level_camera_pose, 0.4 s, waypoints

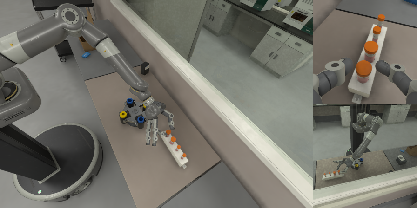R 136 687 351, 61 54 -58, -69 -1 -72, 35, tips 0 -31 175, 30 121 161, 0 28 178, -30 123 158. Camera 788, 9 79 60, 99 -11 0
R534672338561554442431499428035t500500500i500500500m500500500r500500500

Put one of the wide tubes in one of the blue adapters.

R534674338561554442431499427024t500505500i500503497m500493500r500502499
